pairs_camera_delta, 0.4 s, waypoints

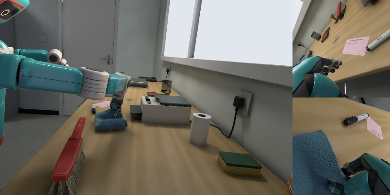R -135 83 771, 2 100 -3, -42 3 91, 5, tips 11 16 81, 14 31 82, 2 31 84, -9 30 81, -18 30 72. L -372 -64 945, -5 96 26, -81 11 -58, 63, tips 10 8 81, 14 -68 82, 3 -70 83, -9 -70 81, -18 -67 68. Camera 287, 9 -97 -22

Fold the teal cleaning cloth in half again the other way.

R: position x=+0 y=-11 z=-3 rotation rx=+0.1 ry=+0.0 rz=+0.1 grip=-4 thumb thumb_x=+6 thumb_y=+41 thumb_z=-30 index index_x=-5 index_y=-25 index_z=-19 middle middle_x=+2 middle_y=-15 middle_z=-11 ring ring_x=+1 ring_y=-1 ring_z=+0 little little_x=+0 little_y=+0 little_z=+0 | L: position x=+0 y=+0 z=+0 thumb thumb_x=+0 thumb_y=-1 thumb_z=+0 index index_x=+0 index_y=-1 index_z=+0 middle middle_x=+0 middle_y=+0 middle_z=+0 ring ring_x=+0 ring_y=+0 ring_z=+0 little little_x=+0 little_y=+0 little_z=+0
